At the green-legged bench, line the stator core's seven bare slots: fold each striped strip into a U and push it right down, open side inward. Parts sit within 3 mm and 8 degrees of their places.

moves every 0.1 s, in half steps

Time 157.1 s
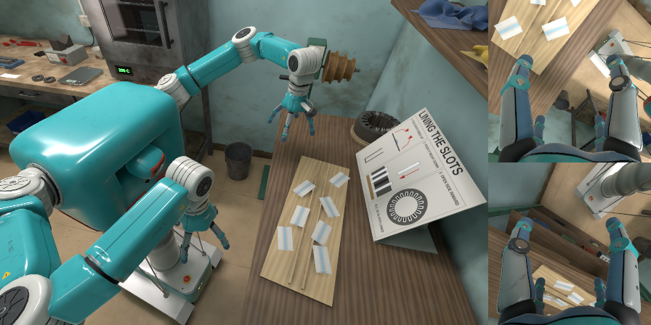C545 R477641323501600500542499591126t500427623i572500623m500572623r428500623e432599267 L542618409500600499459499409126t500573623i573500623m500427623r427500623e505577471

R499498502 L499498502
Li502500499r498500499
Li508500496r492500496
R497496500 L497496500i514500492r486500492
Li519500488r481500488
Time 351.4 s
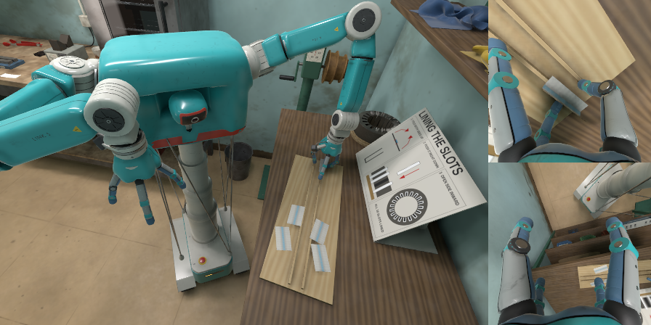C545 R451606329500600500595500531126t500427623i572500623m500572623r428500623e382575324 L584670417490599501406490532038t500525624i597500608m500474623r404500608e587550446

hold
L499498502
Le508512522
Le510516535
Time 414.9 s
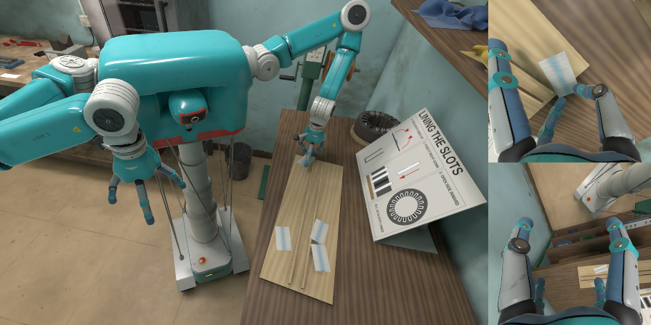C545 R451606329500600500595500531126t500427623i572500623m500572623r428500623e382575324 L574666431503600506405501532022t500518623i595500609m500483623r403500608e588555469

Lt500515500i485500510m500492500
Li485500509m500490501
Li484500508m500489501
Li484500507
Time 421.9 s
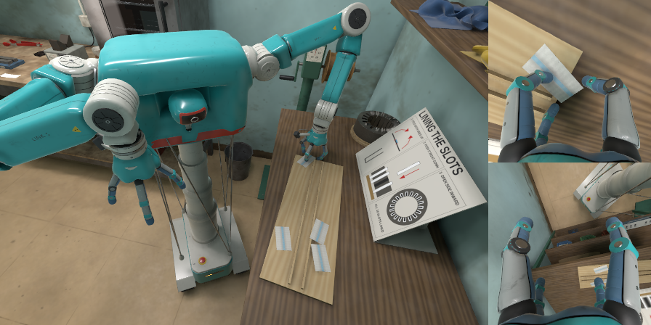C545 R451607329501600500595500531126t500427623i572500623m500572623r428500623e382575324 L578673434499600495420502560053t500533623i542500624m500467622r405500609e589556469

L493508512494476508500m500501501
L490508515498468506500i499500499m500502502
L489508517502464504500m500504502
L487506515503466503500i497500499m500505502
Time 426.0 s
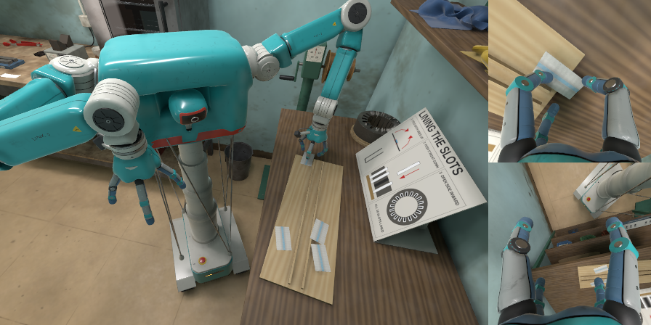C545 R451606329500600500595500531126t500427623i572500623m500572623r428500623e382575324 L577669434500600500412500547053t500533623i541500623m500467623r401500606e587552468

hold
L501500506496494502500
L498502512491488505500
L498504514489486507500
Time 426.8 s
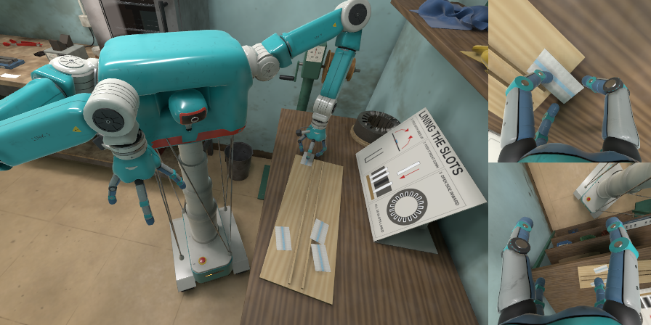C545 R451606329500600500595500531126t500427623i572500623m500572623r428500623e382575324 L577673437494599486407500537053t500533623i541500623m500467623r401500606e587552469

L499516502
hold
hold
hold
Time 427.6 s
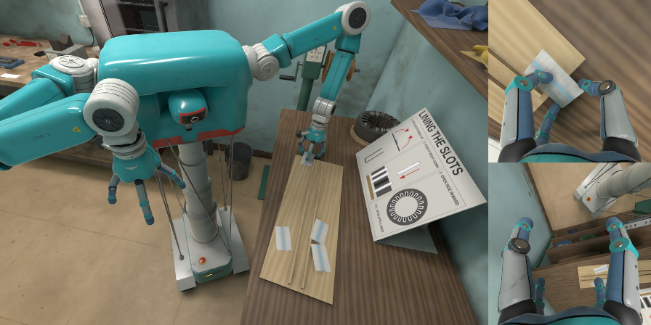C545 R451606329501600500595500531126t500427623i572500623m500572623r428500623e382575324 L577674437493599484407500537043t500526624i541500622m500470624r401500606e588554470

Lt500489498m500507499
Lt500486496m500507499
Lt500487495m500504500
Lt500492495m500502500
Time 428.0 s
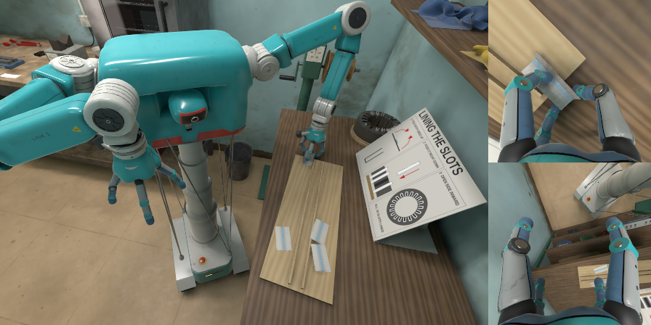C545 R451606329501600500595500531126t500427623i572500623m500572623r428500623e382575324 L577674437493599484407500537026t500514622i541500622m500475624r401500606e588554470

L499502502t500501498i500501501
Lt500510502i500501501
hold
Lt500507503m500503499
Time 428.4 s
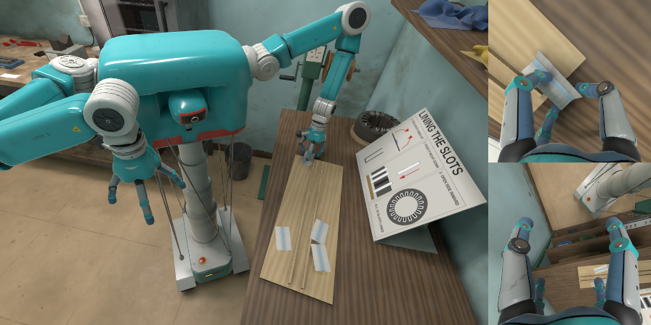C545 R451606329501600500595500531126t500427623i572500623m500572623r428500623e382575324 L577674437493599484407500537033t500521622i541500622m500475624r401500606e588554470

Lt500502502m500504499
Lm500505499
hold
hold
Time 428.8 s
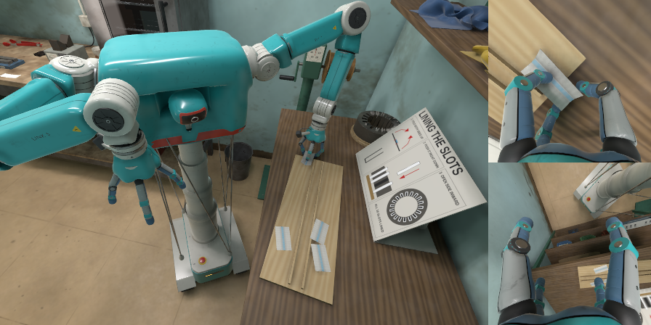C545 R451606329501600500595500531126t500427623i572500623m500572623r428500623e382575324 L577674437493599484407500537031t500522623i541500622m500478624r401500606e588554470

hold
hold
hold
L499498502511502493500
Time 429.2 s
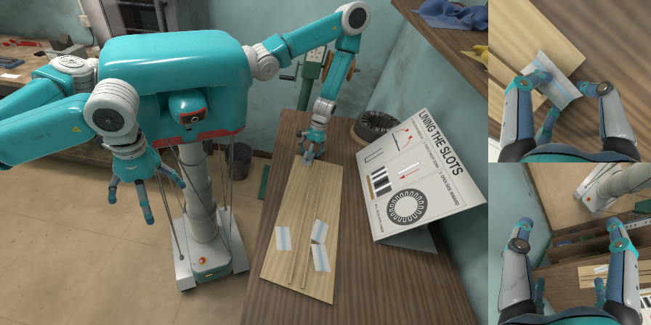C545 R451606329501600500595500531126t500427623i572500623m500572623r428500623e382575324 L577674437494599485407500537030t500522623i542500622m500479624r401500606e588554470

L498494499520502488500
L498492499526500488500
L498490499526500488500
L498490499526500488500
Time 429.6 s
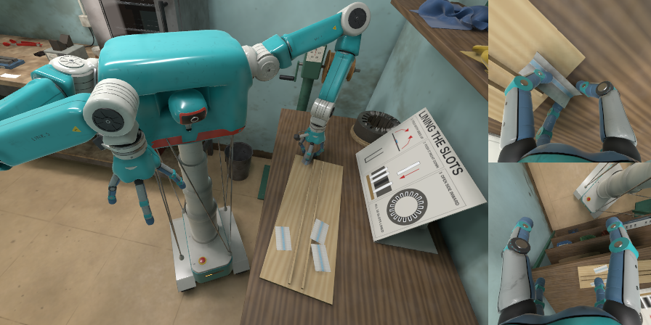C545 R451606329501600500595500531126t500427623i572500623m500572623r428500623e382575324 L577672436503600501407502538030t500522623i542500623m500479624r401500606e588556470

L498490499525500489500
L499492502520502488500
L499494502515502489500
Lm500502500
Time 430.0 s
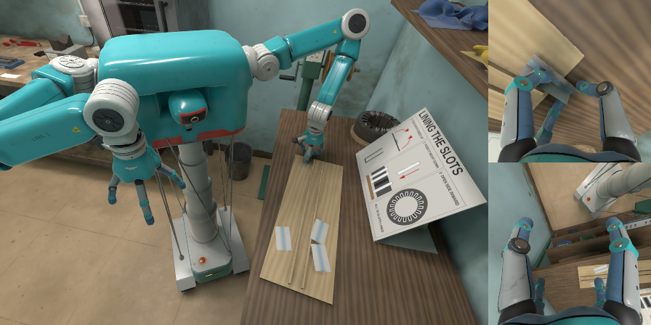C545 R451606329501600500595500531126t500427623i572500623m500572623r428500623e382575324 L576671436510599513408504538030t500522624i542500623m500479624r401500606e590560470

L500500503504500498500m500504499
Lm500505499
hold
hold
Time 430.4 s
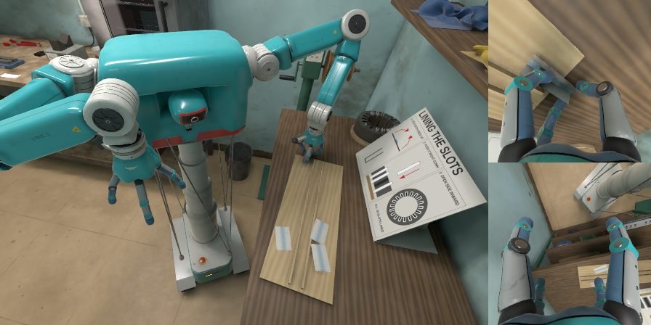C545 R451606329501600500595500531126t500427623i572500623m500572623r428500623e382575324 L576671436510599513408504538026t500522624i542500623m500483623r401500606e590561470

hold
hold
Lt500498499m500502500
Lt500493499m500504500
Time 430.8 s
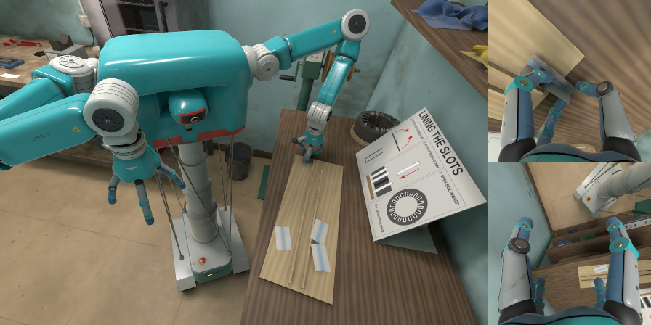C545 R451606329501600500595500531126t500427623i572500623m500572623r428500623e382575324 L576671436510599513408504538025t500521623i542500623m500483623r401500606e590561470

Lt500491499m500505500
Lt500494501
Lt500494501m500504500
Lt500494500m500503499
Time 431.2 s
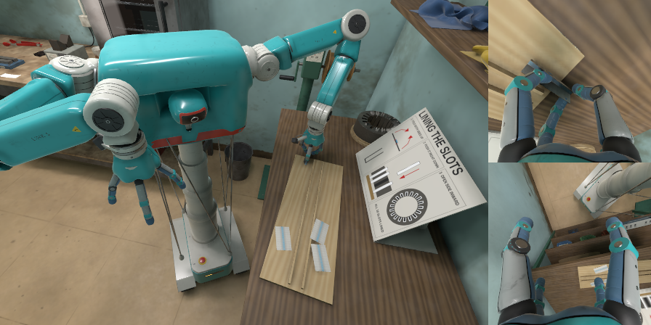C545 R451606329501600500595500531126t500427623i572500623m500572623r428500623e382575324 L576671436510599513408504538014t500514624i542500623m500486624r401500606e590561470

Lm500502498
Lt500497498m500498499
Lt500501497m500496499
hold
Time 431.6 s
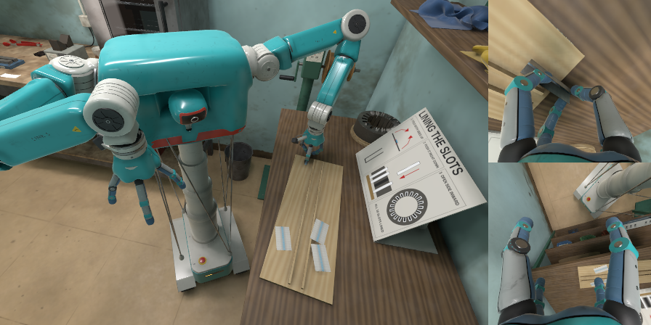C545 R451606329501600500595500531126t500427623i572500623m500572623r428500623e382575324 L576671436510599513408504538014t500512623i542500623m500484623r401500606e590561470

Lt500506500m500501500
Lt500507501
Lt500507502
Lt500500501m500503500
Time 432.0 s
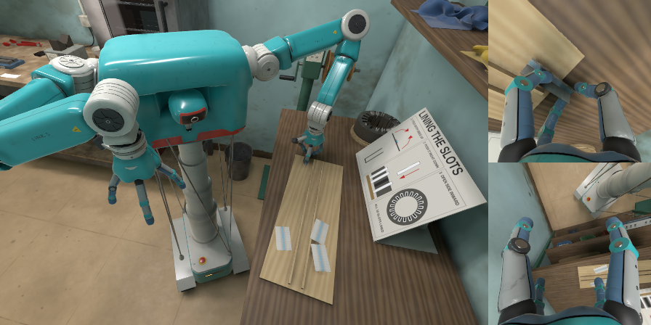C545 R451606329501600500595500531126t500427623i572500623m500572623r428500623e382575324 L576671436510599513408504538022t500520624i542500623m500484623r401500606e590561470

Lt500496500m500504499
Lm500504499
Lm500504498
hold
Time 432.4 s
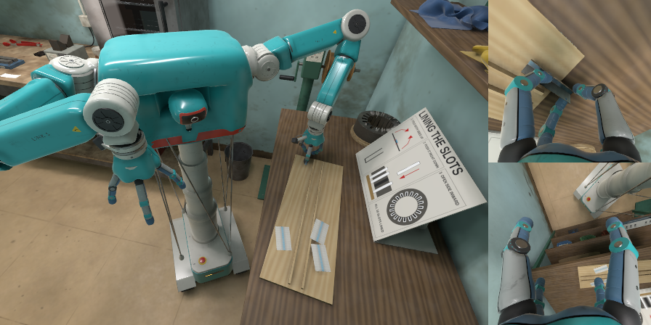C545 R451606329501600500595500531126t500427623i572500623m500572623r428500623e382575324 L576671436510599513408504538016t500516623i542500623m500486623r401500606e590561470

Lm500502499
Lm500500499
L501500506500500500500m500499499
L501500506497500500500m500498499
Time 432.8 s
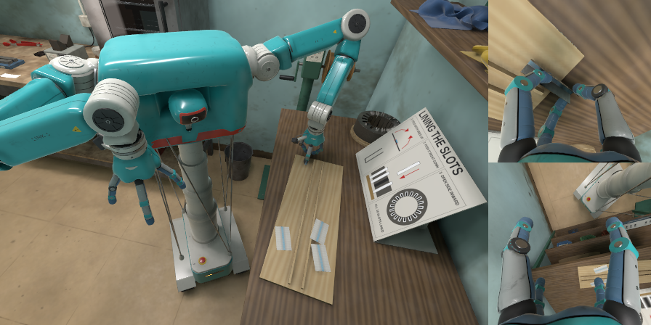C545 R451606329500600500595500531126t500427623i572500623m500572623r428500623e382575324 L577671436509599512408504538017t500516623i542500623m500485622r401500606e590561470

L501498506495500503500
L499498504493500505500m500500501
L500496500492500504500m500502501
L497496495490500502500m500501501
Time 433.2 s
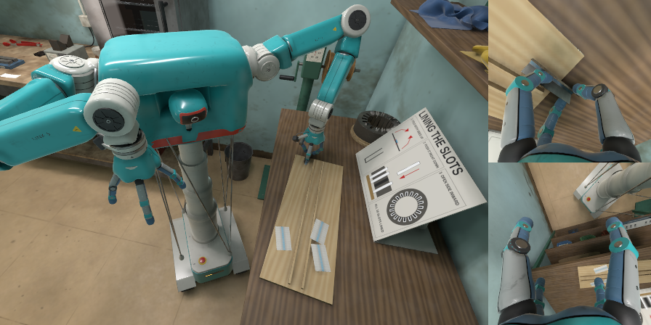C545 R451606329500600500595500531126t500427623i572500623m500572623r428500623e382575324 L577671436507600506408504538018t500516623i541500623m500484623r401500606e589558470

L493496486490500502500
L489498478492500504500
L489498473495500503500
L489498473496500502500
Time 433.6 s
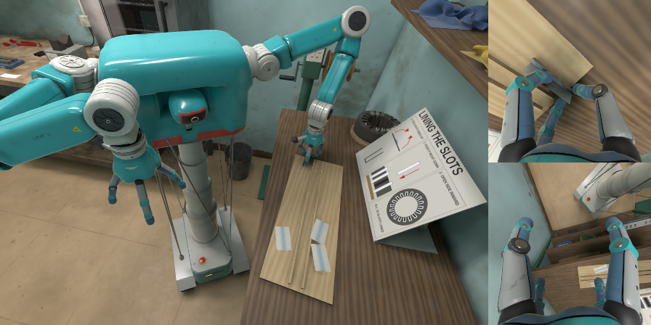C545 R451606329500600500595500531126t500427623i572500623m500572623r428500623e382575324 L574671431505600501407504538018t500516623i541500623m500484624r401500606e590558470

L491498480
hold
L498498499
hold
Li503500500
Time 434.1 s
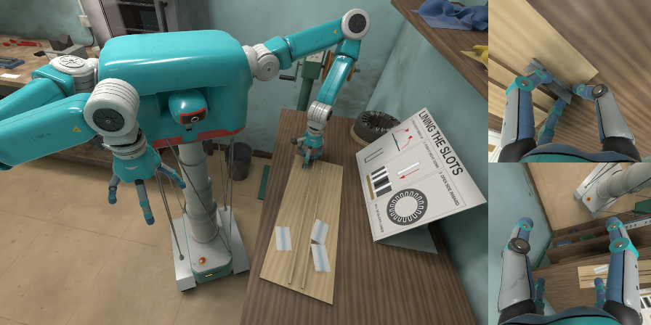C545 R451606329500600500595500531126t500427623i572500623m500572623r428500623e382575324 L574671429504600501407504538018t500516623i541500623m500484624r401500606e590561470

Li511500500
hold
Li511500500
Li511500499
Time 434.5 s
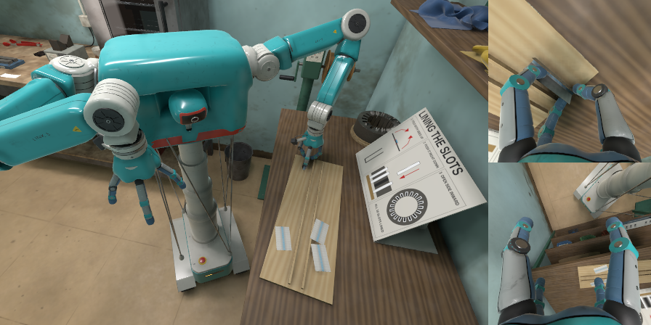C545 R451606329500600500595500531126t500427623i572500623m500572623r428500623e382575324 L574671429504600501407504538018t500516623i553500624m500484624r401500606e590561470

Li511500498
Li511500498
Li511500497
Li511500497
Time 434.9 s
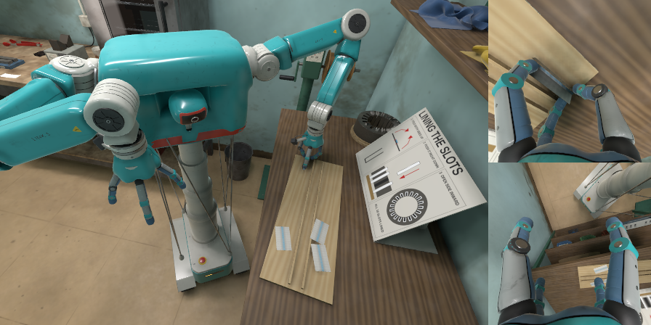C545 R451606329500600500595500531126t500427623i572500623m500572623r428500623e382575324 L574671429504600501407504538018t500516623i566500621m500484624r401500606e590561470

Li511500497
Li510500496
Li510500495
Li509500496
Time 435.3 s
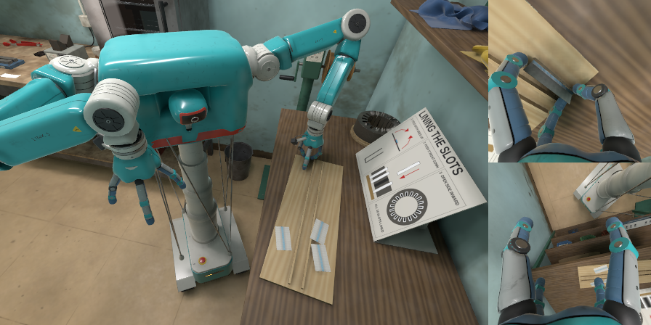C545 R451606329500600500595500531126t500427623i572500623m500572623r428500623e382575324 L574671429504600501407504538018t500516623i578500616m500484624r401500606e590561470

hold
L499500502497500503500i505500498
L500500503492500506500i504500498
L500500503493500505500i504500498
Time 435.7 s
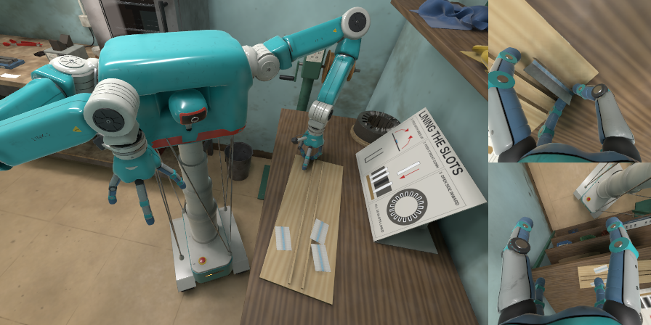C545 R451606329500600500595500531126t500427623i572500623m500572623r428500623e382575324 L574671429502600497407503538018t500516623i585500614m500484624r401500606e590559470

Li504500499
L500498500499500502500i503500499
Li503500498
Li504500498
Lt500498500i501500500
